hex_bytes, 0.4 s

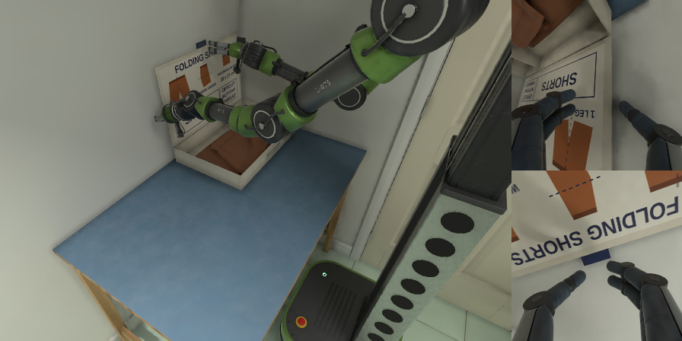R -150 396 1213, -86 3 51, -50 -22 -84, 30, tips 0 -24 146, 12 22 146, -12 22 146. L -303 600 1009, -28 59 76, -94 0 -35, 60, tips 0 39 146, 12 -38 146, -12 -38 147. Base. Camera 822, 1 65 76, 100 -2 0

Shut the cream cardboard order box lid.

800800800800800800C328008008008008008008008008007DC80E87A800800800864800800800800800800800800800800800800
